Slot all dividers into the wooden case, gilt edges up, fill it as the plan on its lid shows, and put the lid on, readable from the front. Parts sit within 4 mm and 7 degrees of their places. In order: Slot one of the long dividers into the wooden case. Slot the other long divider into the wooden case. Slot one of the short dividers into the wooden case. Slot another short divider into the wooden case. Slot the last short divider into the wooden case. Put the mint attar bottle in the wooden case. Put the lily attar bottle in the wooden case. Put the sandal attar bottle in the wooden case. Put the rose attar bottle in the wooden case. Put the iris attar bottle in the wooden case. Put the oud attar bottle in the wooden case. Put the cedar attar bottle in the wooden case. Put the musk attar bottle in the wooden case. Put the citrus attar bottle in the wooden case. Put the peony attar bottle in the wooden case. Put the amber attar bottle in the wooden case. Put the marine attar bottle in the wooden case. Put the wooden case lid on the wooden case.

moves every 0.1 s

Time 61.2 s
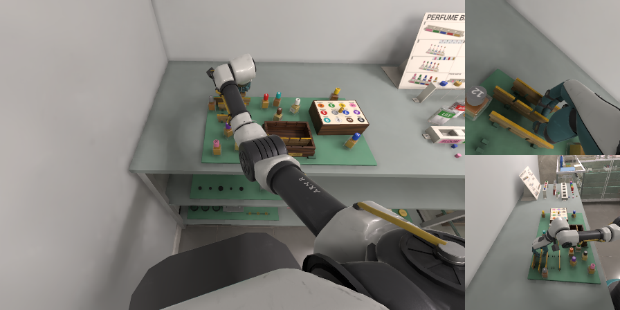C555 R508634416500600500502500600012t515533624i524560625m506561625r490540566l479539560e520595313

hold
Rt500505500i500496500m500495500
hold
Rt500505500i500495500m500495500
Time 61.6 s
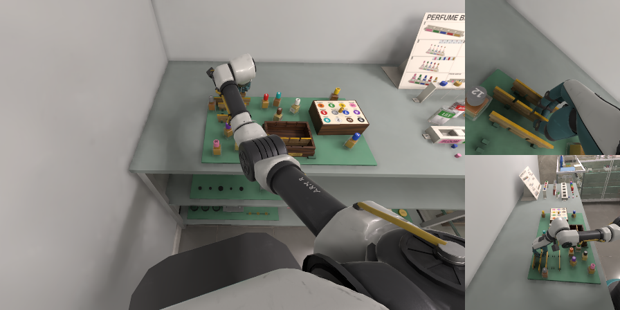C555 R508634416500600500502500600005t515537625i524557625m506556626r490540566l479539560e520595313

Rt500505500i500495500m500494500
Rt500505500i500495500
Rt500503499i500499500m500499499
R499499498t501507497i499498498m500498497r500500498l500500498
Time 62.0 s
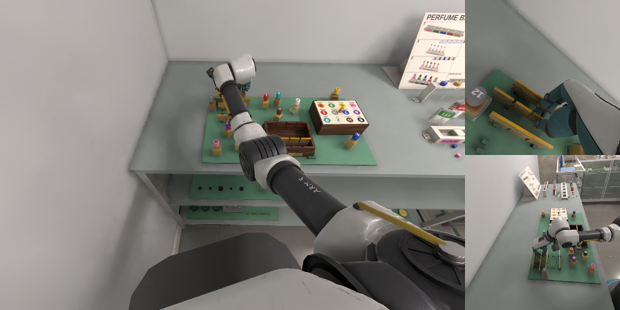C555 R508634416500600500502500600001t515538625i524554626m506554626r490540566l479539560e520595313

Rt501508496m500497497r500500497
Rt501509497i499496498m500495498l501500497
R499497499i499495499r500500497
R499495499r500500497l501500498
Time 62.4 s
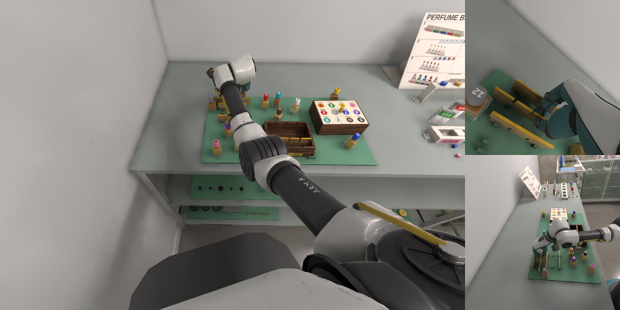C555 R508634416500600500502500600000t515539624i524554625m507554625r490540562l479539556e520595313

R499487498l500500498
R500478498r500500497l500500498
R501467497
R505461494r499501498l500501498
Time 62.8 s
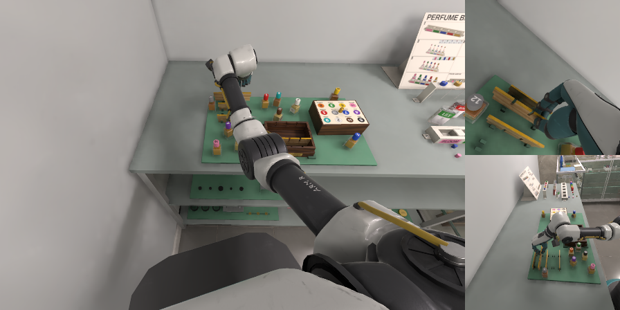C555 R508625415500600500502500600000t515539624i524554626m507554625r491540559l479540554e519594313

R515461484
R526464474501500500500
R536472465r500501499l500501499
R541478460501500500500
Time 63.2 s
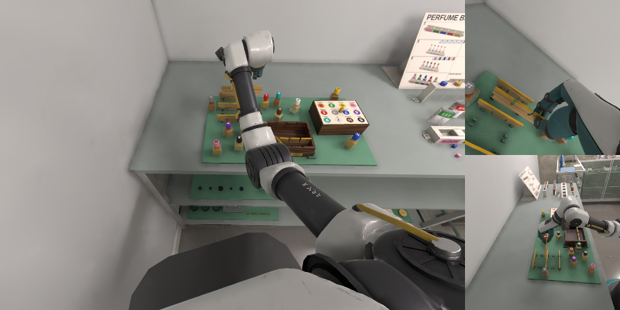C555 R517614407500600502502498600000t515539624i524554626m507554625r490541558l478541553e524600311

R544485457
R544489457500500500500
R544493457500500500500
R545497457
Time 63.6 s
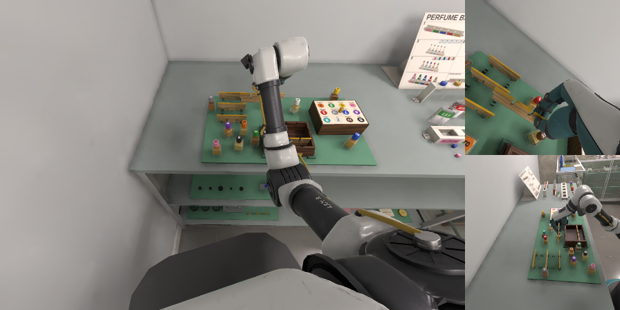C555 R534609391500600503502497600000t515539624i524554626m507554625r490542558l478541552e537611304

R545501457500500500500
R545504458501500500500
R542510460
R536515465
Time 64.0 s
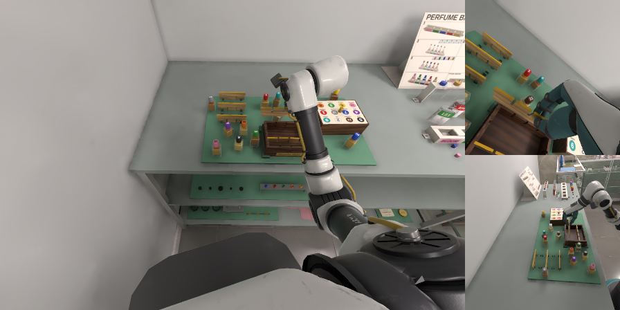C555 R553612373500600504502496600000t515539624i524554626m507554625r490542558l478541552e564618291

R523520475500499500500
R511520487
R502514495
hold
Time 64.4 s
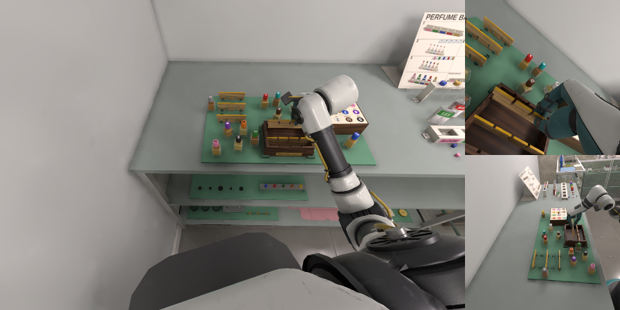C555 R557619369500600504502496600000t515539624i524554626m507554625r490542558l478541552e580618280

hold
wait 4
R499499500
hold
hold
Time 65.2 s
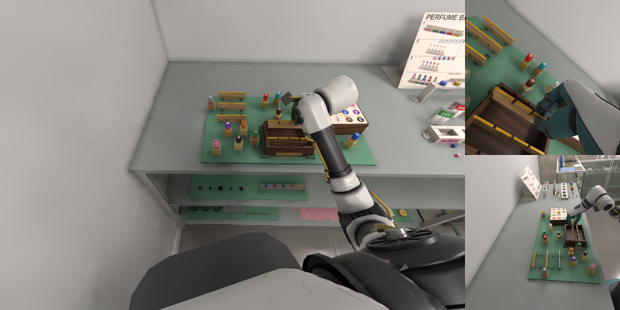C555 R558620369500600504502496600000t515539624i524554626m507554625r490542558l478541552e580618280

hold
R500501500499500501500
R500503501499500502500
R500504501499500502500
R500504500
